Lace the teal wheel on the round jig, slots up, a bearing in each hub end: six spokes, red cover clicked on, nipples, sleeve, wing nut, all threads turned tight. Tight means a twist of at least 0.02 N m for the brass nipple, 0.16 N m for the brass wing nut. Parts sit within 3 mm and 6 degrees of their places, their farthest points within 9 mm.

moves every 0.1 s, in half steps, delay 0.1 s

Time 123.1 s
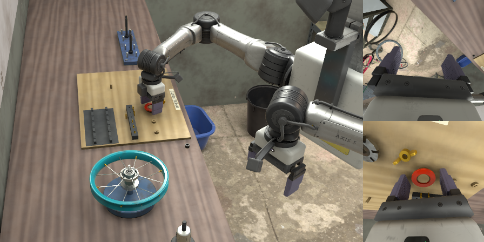C537 R484742591500600500555500416054e532693657 L557677436500600500436500577094e635645412

R500498500500500500460
R500500500500500500490
R500500500500500500490
R500500500500500500490
hold
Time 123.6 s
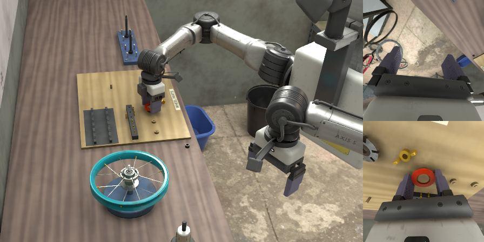C537 R484741591500600500555500416049e532693657 L557677436500600500436500577094e635645412

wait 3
R500494500
R500486498
R500476490
R497466474
R494460438
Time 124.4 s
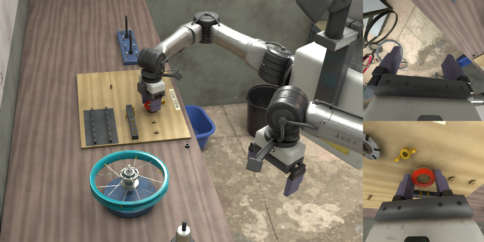C537 R484737589500600500555500416049e531692656 L558677436500600500436500577094e635645412

R489460402
R489462380
R488462374
R488464374500500500500e422456401
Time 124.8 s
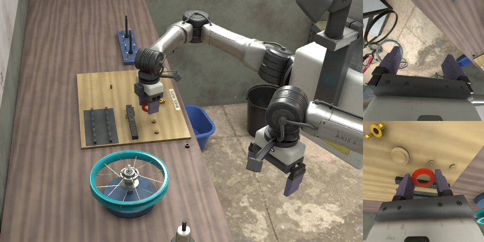C537 R482729566500600500555500416049e515686641 L557677436500600500436500577094e635645412

R490466374e429454396
R488466374e439456394
R488468374e445464386
R490470374e455464384
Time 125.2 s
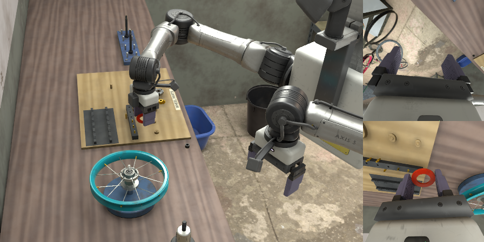C537 R479722540500600501555500416049e501677619 L557677436500600500436500577094e635645412

R490470374
R490470374
R487468372
R487470372
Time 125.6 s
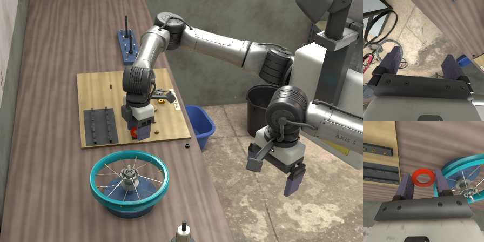C537 R477715514500600501555500416049e495671593 L557677436500600500436500577094e635645412

R488470374
R490474384e505480381
R490480398e512482394
R494492428
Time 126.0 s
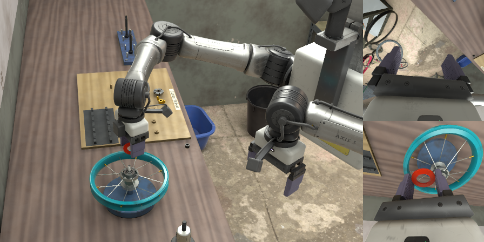C537 R475710489501600500555500416049e496667568 L557677436500600500436500577094e635645412

R496502458
R497508484
R497508496
hold
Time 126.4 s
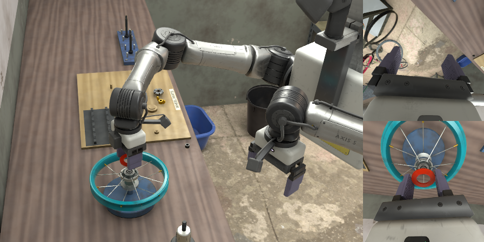C537 R475711484500600500555500416049e496667562 L557677436500600500436500577094e635645412

hold
hold
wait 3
R500506500502500502500
R500512500505500503500
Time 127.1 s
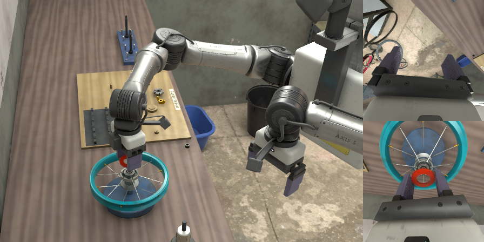C537 R474711484500600501555501416049e496667562 L557677436500600500436500577094e635645412

R502522500507500505500
R502528500507500505500
R502532500507500505500
R500530500507500505500
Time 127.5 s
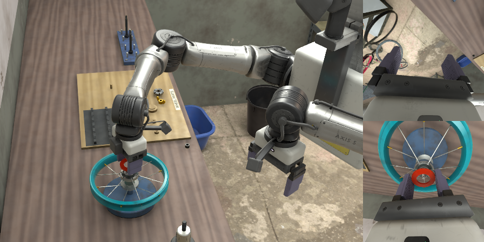C537 R475717484496600505555507417049e497669560 L557677436500600500436500577094e635645412

R500520500507500503500
R500512500
R500506500500500502500
R500506500500500502500
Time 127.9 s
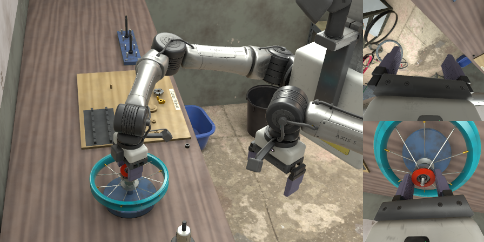C537 R475720484495600508555510417049e497670559 L557677436500600500436500577094e635645412

R498504502
R497502505
R497502505495500497500
R498502502488500492500
